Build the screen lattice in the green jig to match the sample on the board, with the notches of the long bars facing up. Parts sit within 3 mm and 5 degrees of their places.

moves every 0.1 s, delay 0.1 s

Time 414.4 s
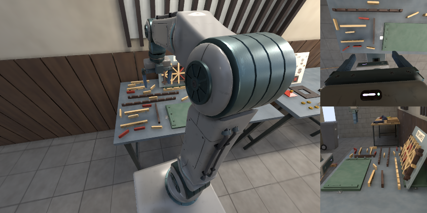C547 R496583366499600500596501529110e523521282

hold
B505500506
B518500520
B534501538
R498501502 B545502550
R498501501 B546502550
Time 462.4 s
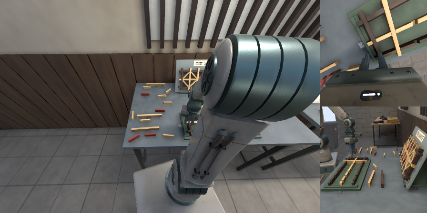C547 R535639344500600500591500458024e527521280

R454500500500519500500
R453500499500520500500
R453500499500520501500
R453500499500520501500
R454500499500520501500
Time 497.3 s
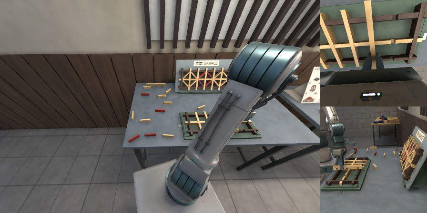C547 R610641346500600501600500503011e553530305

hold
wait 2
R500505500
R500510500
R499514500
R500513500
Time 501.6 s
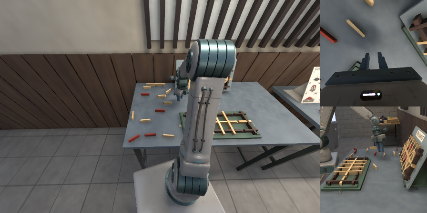C547 R532639402505599515558485580024e529533320

R466499546503485500500
R466500548503485500500
R468500549503485500500
R468500549503485500500
R470500551503486500500
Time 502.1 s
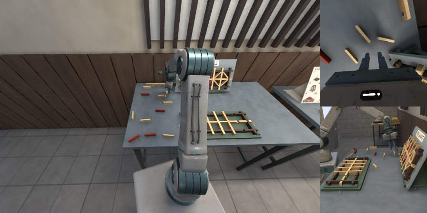C547 R515638426501598520535481592024e526544335

R471500552503486500500
R473500553503485500500
R474500552504485501500
R478502548504485501500
R482503541503486501500
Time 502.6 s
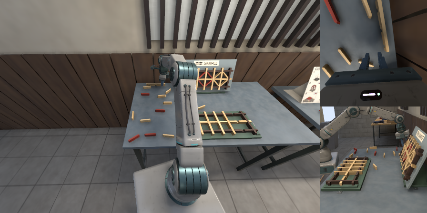C547 R502638452494597524511476597024e523565353

R488505529502488500500
R492507518502491500500
R496505509
hold
R500499501501500501500
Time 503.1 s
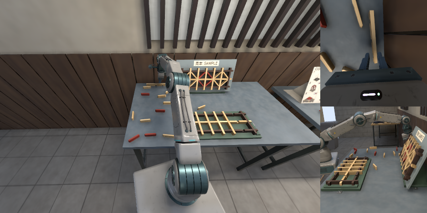C547 R498641460491596525499474597024e520577360

hold
hold
hold
R499510502
R499520505
R498527507
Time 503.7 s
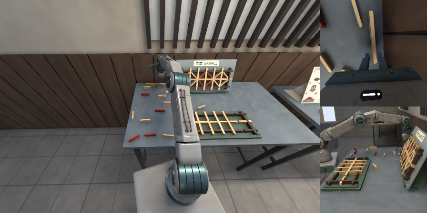C547 R498643461490596526499474597024e521579361

R498524507
R498518505
R499512503
R500506502
R500502500
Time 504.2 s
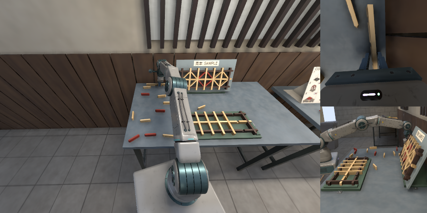C547 R497652464490596526499474597024e520585363

hold
R500499500500500500476
hold
hold
hold
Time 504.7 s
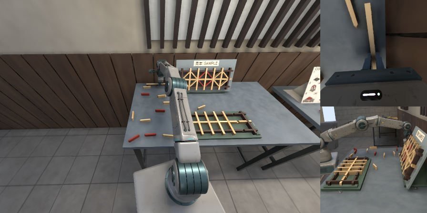C547 R497652464490596526499474596011e520585363

R500499499
R501490497
R503479493500501500500
R507468485500503500500
R511467477499507500500
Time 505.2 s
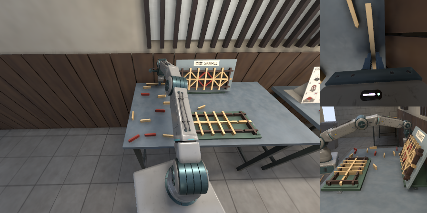C547 R498646461491596526500474597011e521578360

R518474466498510500500
R523485457497512500500
R528493451497513500500
R530497449497514500500
R532500449497514501500
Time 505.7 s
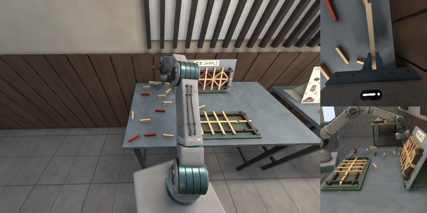C547 R510638440496597524520477595011e527553344

R533500450497514501500
R533500451497514501500
R533500453497514501500
R536500454497514501500
R537500455497513501500
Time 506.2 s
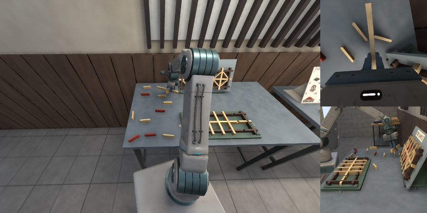C547 R527638416499598521543481588011e532538328

R537500456497513501500
R538500457497514501500
R539500459498514501500
R541500460498514501500
R541500461498514501500
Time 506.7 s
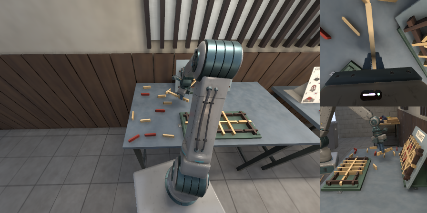C547 R544639397502598518561485577011e536530314

R542500462497514502500
R543500463498514502500
R545500464498514502500
R546500465498514501500
R546500466498513502500
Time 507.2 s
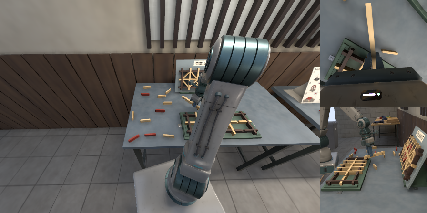C547 R568639377503599514580490559011e540527305

R547500468498513502500
R548500468499514502500
R549500470499514502500
R550500471499514502500
R551500473499514502500
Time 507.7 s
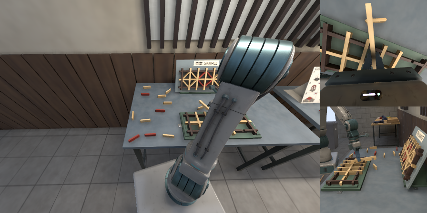C547 R592639362502599511592494538011e547527301

R552501473499514502500
R553500474499514502500
R553500476499514502500
R548500480499514502500
R540501484499513502500
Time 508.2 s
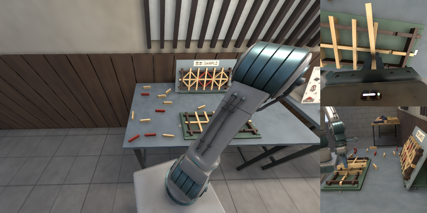C547 R615639350500600510598498517011e558531303

R528502489500511501500
R517504494500508500500
R507503497500504500500
R503502499
hold
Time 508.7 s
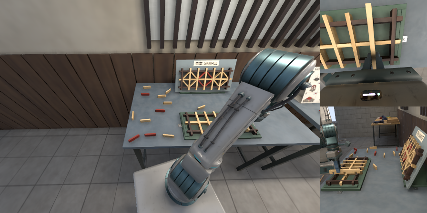C547 R626640346500600509600500503011e563534304

hold
hold
R500505500
R500510500501501500500
R500514500
R500513500
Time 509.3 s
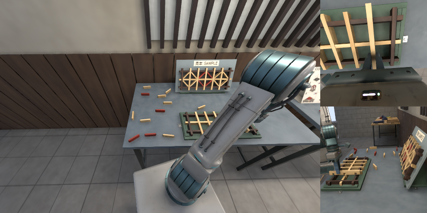C547 R626643346500599510600500503011e564535305

R499512500
R500509500
R500505500
hold
hold
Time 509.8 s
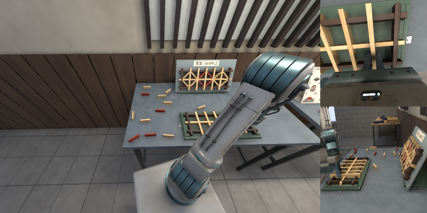C547 R626647346500599510600500503011e566536306

hold
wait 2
R500502500
R500505500
R500506500
R500504500500500500513
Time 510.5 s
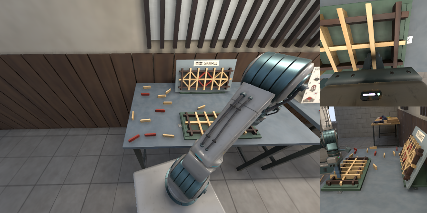C547 R626648346500599510600500503011e566536307

hold
R500501500
hold
R500498500
R500489499
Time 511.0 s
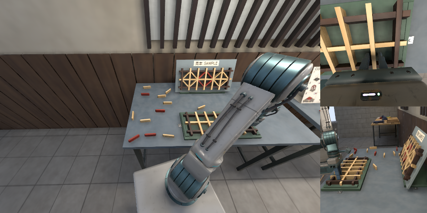C547 R626649346500599510600500503024e566536307

R498480499500501500500
R491475500499504500500
R480476502499508500500
R465485504499512500500
R453494504499514500500
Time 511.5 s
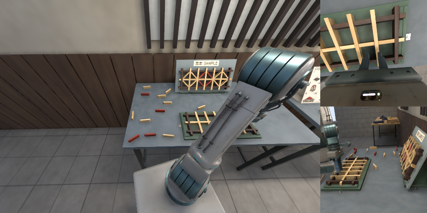C547 R619639347501600509600500493024e557531303

R446499505499515500500
R444500506499515500500
R443500505499515501500
R443500505499515501500
R443500505499515501500
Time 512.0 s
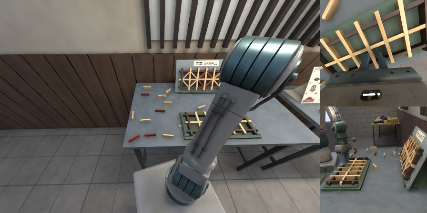C547 R591639349502600507594500467024e542525297

R442500506499515501500
R442500506499515501500
R443500505499515501500
R443499505499515501500
R443499505500515501500
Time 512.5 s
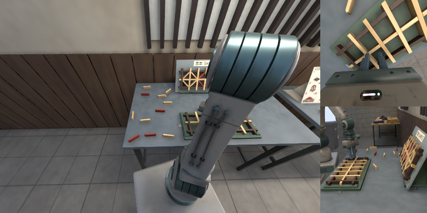C547 R560639352503600504582500442024e532522290

R442500506500515501500
R442500505499515501500
R443500506499515501500
R443500505500515501500
R442500505500515501500
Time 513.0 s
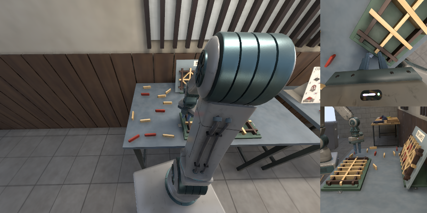C547 R534639354503600503566500425024e527522288

R442500506500515502500
R442500506499515502500
R443500506499515502500
R442501505500515501500
R442500506500515501500
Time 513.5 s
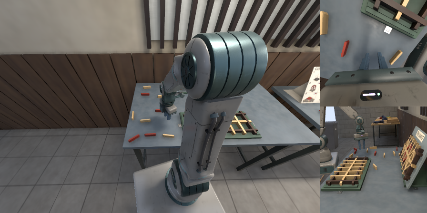C547 R505639357502600501544500410024e521523292

R442500505500515501500
R444500506500515502500
R450503505500515502500
R458505504500514502500
R471508502500512501500
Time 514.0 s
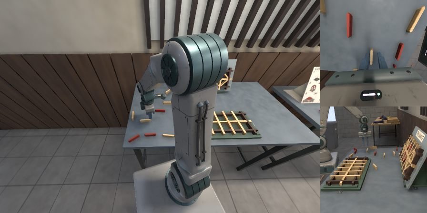C547 R477640359500600500518500402024e513526300

R482508501500509501500
R492505501500505501500
hold
R500500500
hold
hold
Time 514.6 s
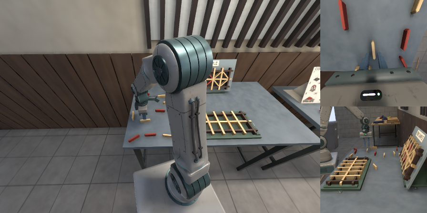C547 R474642359500600500512500401024e510527303

R501510500
R501520500
R500526500
R500524500
R500519500
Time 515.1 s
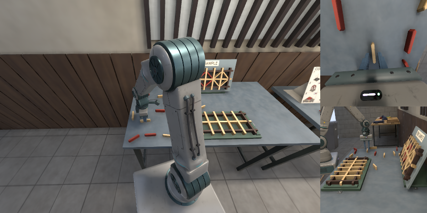C547 R474651359500600500512500401024e507529308

R500513500
R500506500
hold
hold
R500500500500500500476
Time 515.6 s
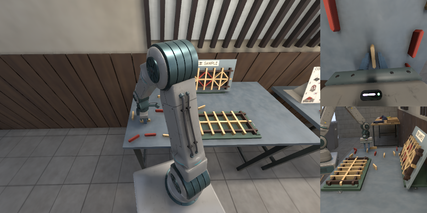C547 R474654359500600500512500401024e506530310

hold
hold
hold
R500498500
R500489501
R500478501
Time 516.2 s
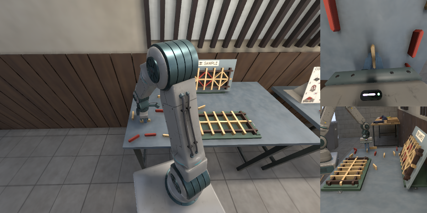C547 R474652359500600500512500401009e507530309

R502470501
R505468500500498500500
R516473500500494500500
R529481500500490500500
R545491500500488500500
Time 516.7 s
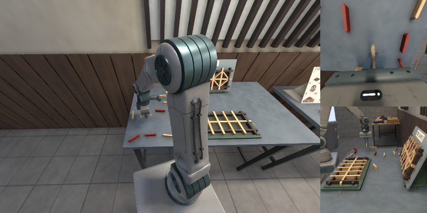C547 R480640360499600500519501402009e513525300

R555497500500487499500
R561500500500487499500
R562500501500487499500
R561500500499487500500
R561500500499487500500
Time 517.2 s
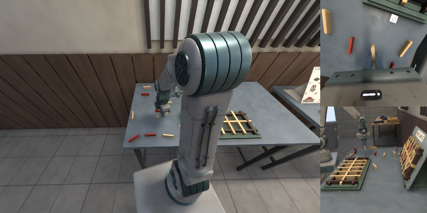C547 R512639360499600500543501410009e522523295

R561500500500487500500
R561500500500487499500
R561500500500487499500
R560501500500487499500
R553502500500487499500
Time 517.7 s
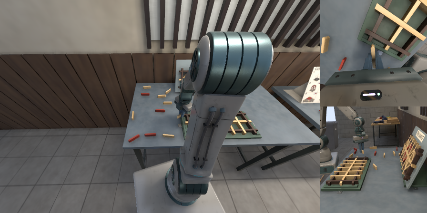C547 R539639360499600500560501420009e528523295

R544503500500487499500
R530505500500489500500
R518506500500493500500
R508505500500496500500
R504503501
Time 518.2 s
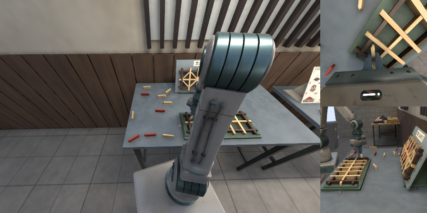C547 R553641360499600500572501430009e532524298

hold
hold
hold
R499503500
R500507500
R500509500
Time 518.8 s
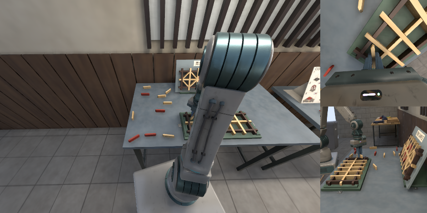C547 R554642360499600501572501431009e532525300

R500507499
R500506499
R500506500
hold
R500502500
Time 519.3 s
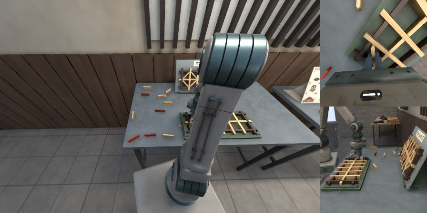C547 R554646360499600500572501431009e533525302

hold
hold
hold
R500506500
R500511500
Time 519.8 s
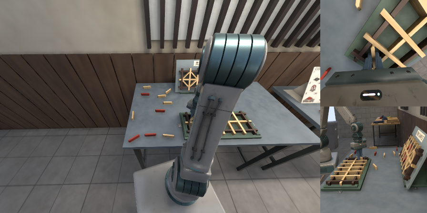C547 R554646360499600500572501431009e533526303

R500512500
R500508499500500500510
R500504499500500500509
hold
hold
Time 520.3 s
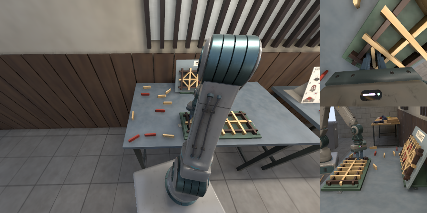C547 R554651360499600500572501431018e533527305

R500498500
R500489500
R499479500
R493472501500497500500
R484473502500494500500
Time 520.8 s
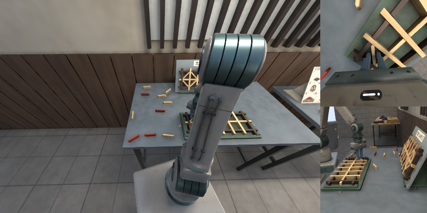C547 R552642360499600500574501433018e532525300

R470482504500491499500
R457492504500489500506
R448499505500488500500
R445500506500488500500
R444500506500488500500
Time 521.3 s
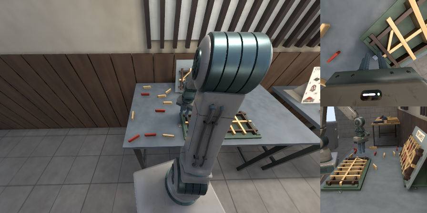C547 R529639362500600500585500448024e527523296

R443500506500487501500
R443501506500487501500
R444500506500488500500
R444500507500488500500
R444500506500488500500
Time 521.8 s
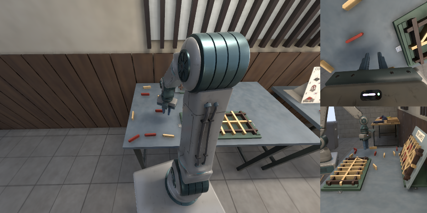C547 R501639365500600500595500467024e521525300

R443500506500488501500e488506516
R443500506500488501500
R444500506500488501500
R443500506500488500500
R444500506500488500500
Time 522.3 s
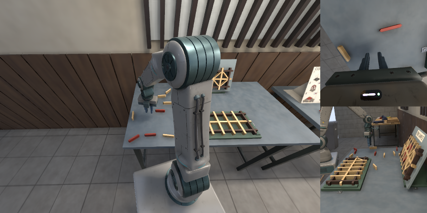C547 R473639368500600500599500488024e513528308

R445501506500488501500
R452503505500488501500
R459505504500488500500
R472507503500490500500
R482508502501493501500
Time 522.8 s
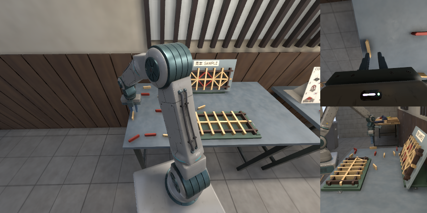C547 R453641370500600499600500507024e503534316

R492505501501496501500
hold
hold
hold
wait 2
R500510500
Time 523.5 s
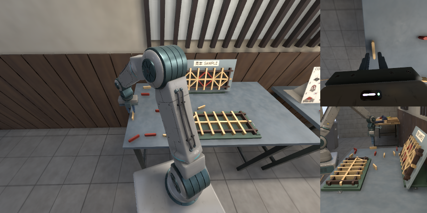C547 R451642370500600500600500509024e502535317

R500520500
R500527500
R501525500
R501519500
R500513500
